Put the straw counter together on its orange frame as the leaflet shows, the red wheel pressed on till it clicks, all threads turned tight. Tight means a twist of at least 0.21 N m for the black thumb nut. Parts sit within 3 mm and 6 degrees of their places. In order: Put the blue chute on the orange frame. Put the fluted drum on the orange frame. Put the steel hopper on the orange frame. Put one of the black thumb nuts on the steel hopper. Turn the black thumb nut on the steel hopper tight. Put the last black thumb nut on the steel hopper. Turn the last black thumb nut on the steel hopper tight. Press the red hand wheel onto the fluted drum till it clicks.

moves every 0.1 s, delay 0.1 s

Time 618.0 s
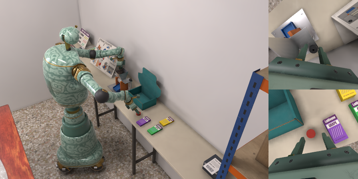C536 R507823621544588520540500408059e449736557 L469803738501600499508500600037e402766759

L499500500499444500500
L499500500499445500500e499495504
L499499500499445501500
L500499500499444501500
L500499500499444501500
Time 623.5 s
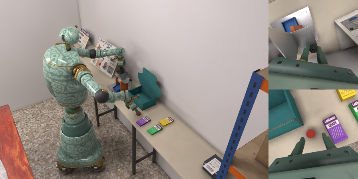C536 R507823621544588520540500408059e449736557 L469804739500600499509501600025e402765760

L499499501501534499500
hold
hold
hold
L499499501500500499512
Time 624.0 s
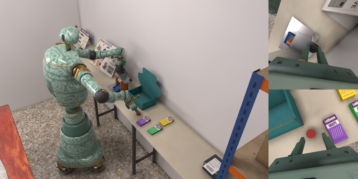C536 R507823621544588520540500408059e449736557 L469803739501600499556501583025e402768757

hold
hold
L500500499
L500500499500488500500
L500500499500466501500
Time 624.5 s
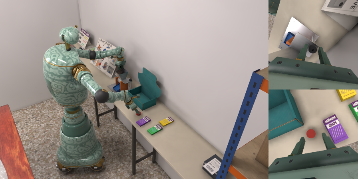C536 R507823621544588520540500408059e449736557 L469803739501600499556500583037e401768758

L499499500499450501500
L499499500499445501500
L500499500499445500500
L500499500499444500500
L499499500499444501500e500495504
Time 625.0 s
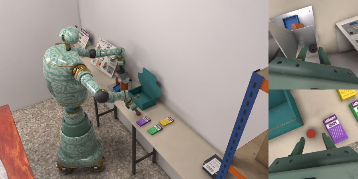C536 R507823621544588520540500408059e449736557 L469804739501600499478501598037e402764761

L499499500499444501500
L500500500499445501500
L500500500499445501500
L499499500499444501500
L499499500499444500500
